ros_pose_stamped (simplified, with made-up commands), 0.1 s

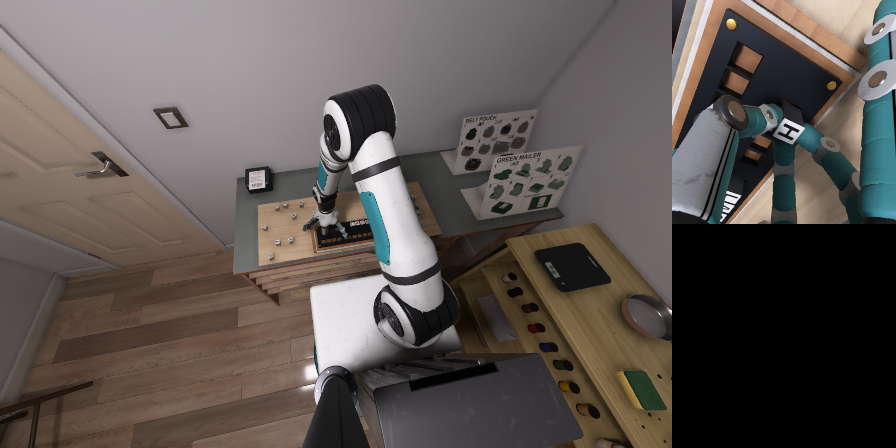R 488 130 886, 0 0 -100, 93 -38 0, 14, tips 0 -14 146, 94 -31 144, 10 14 147, -8 11 146, -90 -29 145. Base. Head -10 60. Camera 9 176 1747, 49 -9 -87, -17 -98 0
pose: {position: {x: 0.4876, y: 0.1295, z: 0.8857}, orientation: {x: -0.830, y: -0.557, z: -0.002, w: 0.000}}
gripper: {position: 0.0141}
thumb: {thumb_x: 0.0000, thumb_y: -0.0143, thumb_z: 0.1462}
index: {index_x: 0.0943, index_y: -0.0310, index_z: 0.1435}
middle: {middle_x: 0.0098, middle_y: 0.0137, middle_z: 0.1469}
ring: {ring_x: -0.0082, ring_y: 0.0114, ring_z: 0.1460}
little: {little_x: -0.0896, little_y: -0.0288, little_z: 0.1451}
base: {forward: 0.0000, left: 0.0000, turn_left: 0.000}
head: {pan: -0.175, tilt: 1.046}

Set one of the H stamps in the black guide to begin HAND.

pose: {position: {x: 0.4873, y: 0.1296, z: 0.8827}, orientation: {x: -0.831, y: -0.557, z: -0.002, w: 0.000}}
gripper: {position: 0.0000}
thumb: {thumb_x: 0.0000, thumb_y: -0.0047, thumb_z: 0.1414}
index: {index_x: 0.0989, index_y: -0.0326, index_z: 0.1400}
middle: {middle_x: 0.0039, middle_y: 0.0046, middle_z: 0.1418}
ring: {ring_x: -0.0037, ring_y: 0.0061, ring_z: 0.1423}
little: {little_x: -0.0900, little_y: -0.0289, little_z: 0.1446}
head: {pan: -0.177, tilt: 1.046}
